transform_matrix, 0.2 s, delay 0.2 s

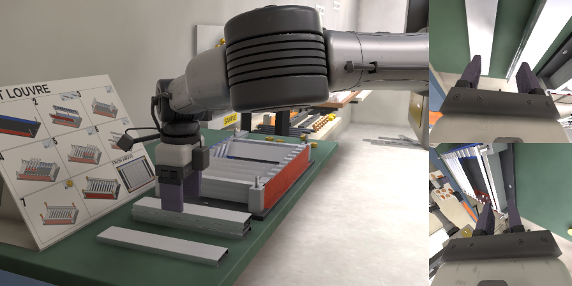R 463 -457 148, 8 70 -71, -8 -70 -71, 27. L 485 269 85, 0 -4 -100, -7 -100 4, 66. Base. Camera 199 1008 365, 29 -93 -23, -95 -30 2
right matrix: 0.994 -0.081 0.079 0.463 -0.113 -0.703 0.702 -0.457 -0.001 -0.706 -0.708 0.148; gripper: 0.027
left matrix: 0.998 -0.066 -0.001 0.485 -0.066 -0.997 -0.042 0.269 0.001 0.042 -0.999 0.085; gripper: 0.066
base: 0.000 0.000 0.000

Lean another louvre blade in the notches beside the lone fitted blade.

right matrix: 0.994 -0.081 0.079 0.463 -0.113 -0.705 0.701 -0.457 -0.001 -0.705 -0.709 0.148
left matrix: 0.998 -0.066 0.001 0.488 -0.066 -0.998 -0.003 0.307 0.001 0.003 -1.000 0.054
